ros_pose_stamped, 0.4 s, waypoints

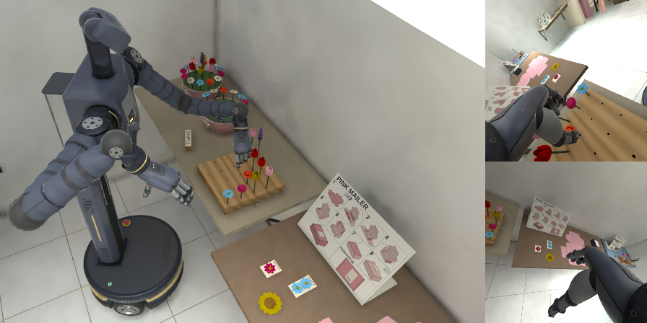R 329 -460 496, 0 0 -100, 100 0 0, 96, tips 15 -12 123, 21 106 124, 4 106 125, -13 107 122, -28 104 102. L 538 33 154, 1 -3 -100, -13 99 -3, 38, tips 15 -11 124, 15 -83 126, 6 -44 74, -10 -40 66, -21 -39 59. Base. Camera 486 -1147 1321, 4 71 -70, 100 0 7
right_pose: {position: {x: 0.3289, y: -0.4602, z: 0.4964}, orientation: {x: 0.707, y: 0.707, z: -0.001, w: 0.001}}
right_gripper: {position: 0.0960}
right_thumb: {thumb_x: 0.0150, thumb_y: -0.0121, thumb_z: 0.1231}
right_index: {index_x: 0.0211, index_y: 0.1057, index_z: 0.1242}
right_middle: {middle_x: 0.0040, middle_y: 0.1063, middle_z: 0.1253}
right_ring: {ring_x: -0.0125, ring_y: 0.1067, ring_z: 0.1216}
right_little: {little_x: -0.0281, little_y: 0.1044, little_z: 0.1022}
left_pose: {position: {x: 0.5376, y: 0.0331, z: 0.1545}, orientation: {x: -0.065, y: 0.998, z: -0.015, w: 0.002}}
left_gripper: {position: 0.0378}
left_thumb: {thumb_x: 0.0149, thumb_y: -0.0105, thumb_z: 0.1242}
left_index: {index_x: 0.0148, index_y: -0.0828, index_z: 0.1255}
left_middle: {middle_x: 0.0064, middle_y: -0.0437, middle_z: 0.0740}
left_ring: {ring_x: -0.0103, ring_y: -0.0402, ring_z: 0.0663}
left_little: {little_x: -0.0215, little_y: -0.0392, little_z: 0.0593}
base: {forward: 0.0000, left: 0.0000, turn_left: 0.000}

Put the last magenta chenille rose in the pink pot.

right_pose: {position: {x: 0.3294, y: -0.4604, z: 0.4958}, orientation: {x: 0.707, y: 0.707, z: 0.000, w: 0.000}}
right_thumb: {thumb_x: 0.0149, thumb_y: -0.0120, thumb_z: 0.1231}
left_pose: {position: {x: 0.5616, y: -0.0389, z: 0.1171}, orientation: {x: -0.002, y: 1.000, z: -0.001, w: 0.002}}
left_gripper: {position: 0.0384}
left_thumb: {thumb_x: 0.0150, thumb_y: -0.0106, thumb_z: 0.1243}
left_index: {index_x: 0.0148, index_y: -0.0830, index_z: 0.1255}
left_middle: {middle_x: 0.0064, middle_y: -0.0437, middle_z: 0.0733}
left_ring: {ring_x: -0.0104, ring_y: -0.0400, ring_z: 0.0656}
left_little: {little_x: -0.0212, little_y: -0.0389, little_z: 0.0587}
base: {forward: 0.0000, left: 0.0001, turn_left: -0.001}
